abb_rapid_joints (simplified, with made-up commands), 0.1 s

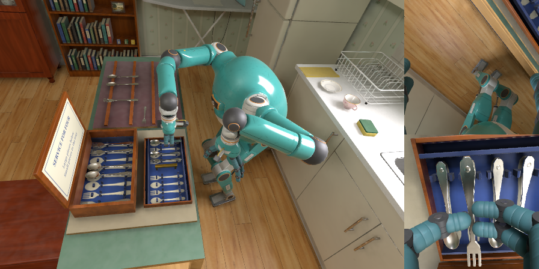R joints 135 11 -81 63 105 -89 1, 459 183 68, 0 -1 -100, 19 98 0, 0, tips 0 -9 130, 12 8 131, -12 8 131. L joints 122 126 -67 119 -62 108 -28, 319 440 186, -1 0 -100, 57 -82 -1, 126, tips 0 75 145, 12 -74 147, -12 -74 147. Torso joints 364. Base. Camera 629 894 914, -29 -62 -73, -94 32 10
T_ROB_R: MoveAbsJ [134.9,11.0,-81.2,62.7,105.4,-89.1,1.1], v10, fine, tool0;
T_ROB_R: g_MoveTo 0.3;
T_ROB_R: Set_thumb [0.0,-9.4,129.8];
T_ROB_R: Set_index [11.5,8.2,130.9];
T_ROB_R: Set_middle [-11.5,7.8,130.7];
T_ROB_L: MoveAbsJ [121.6,125.6,-67.2,119.5,-62.1,108.2,-28.2], v10, fine, tool0;
T_ROB_L: g_MoveTo 126.1;
T_ROB_L: Set_thumb [0.0,75.1,145.4];
T_ROB_L: Set_index [11.5,-74.0,146.6];
T_ROB_L: Set_middle [-11.5,-74.0,146.6];
Set_torso [364.0];
Set_base [0.0,0.0,0.0];

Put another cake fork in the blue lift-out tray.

T_ROB_R: MoveAbsJ [134.7,11.3,-81.7,64.0,104.3,-88.2,1.8], v60, fine, tool0;
T_ROB_R: g_MoveTo 0.0;
T_ROB_R: Set_thumb [0.0,-4.1,126.2];
T_ROB_R: Set_index [11.5,3.9,128.5];
T_ROB_R: Set_middle [-11.5,4.7,128.9];
Set_base [0.0,0.2,0.0];
